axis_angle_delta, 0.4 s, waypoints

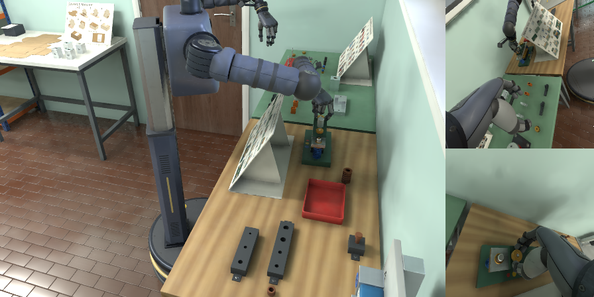R 538 -94 933, 0 0 -100, 61 -79 0, 25, tips 12 26 123, 23 66 125, 6 66 124, -10 42 56, -22 42 51. L 417 399 1093, 0 0 -100, -33 94 0, 57, tips 15 -11 124, 24 -82 125, 6 -83 126, -10 -40 66, -21 -40 59. Base. Camera -6 -1329 1672, 9 82 -56, 99 -13 -4

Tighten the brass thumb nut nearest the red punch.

right position: 0.1 -0.1 0.0; rotation: 0.00 0.00 1.00 23.9; gripper: 2.7; thumb: 0.4 -0.1 0.1; index: 0.0 0.2 0.1; middle: 0.1 0.2 0.1; ring: 0.0 -0.2 0.8; little: 0.1 -0.2 0.6
left position: 0.0 0.0 0.0; gripper: 5.6; thumb: 0.0 0.0 0.0; index: 0.0 0.0 0.0; middle: 0.0 0.0 0.0; ring: 0.0 0.0 0.0; little: 0.0 0.0 0.0
base: 0.0 0.0 0.0
